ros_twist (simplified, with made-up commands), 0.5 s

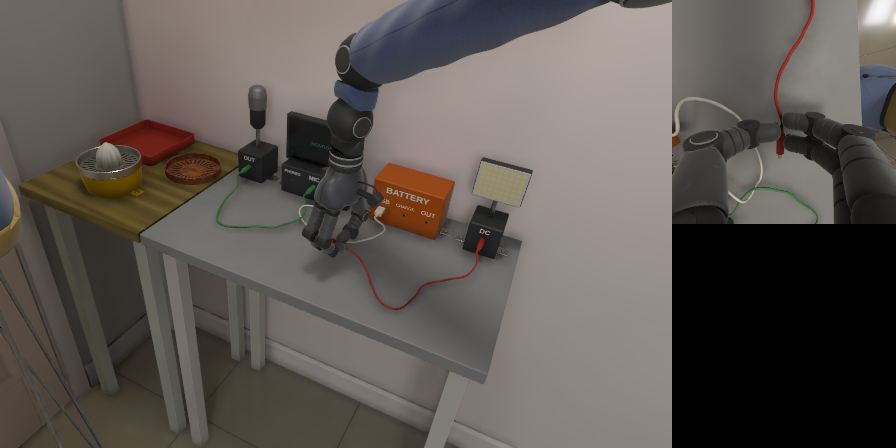R 665 -125 844, -1 0 -100, -100 2 1, 1, tips 0 -15 158, 15 7 160, -15 10 160. Base. Camera 79 -598 1415, 64 52 -57, 67 -74 8

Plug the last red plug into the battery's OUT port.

twist: {linear: {x: 0.082, y: -0.055, z: 0.045}, angular: {x: -0.01, y: -0.01, z: -0.58}}
gripper: {position: 0.000}
thumb: {thumb_x: 0.000, thumb_y: 0.000, thumb_z: 0.000}
index: {index_x: 0.000, index_y: 0.000, index_z: 0.000}
middle: {middle_x: 0.000, middle_y: 0.000, middle_z: 0.000}
cmd_vel: {linear: {x: 0.000, y: 0.000}, angular: {z: 0.000}}
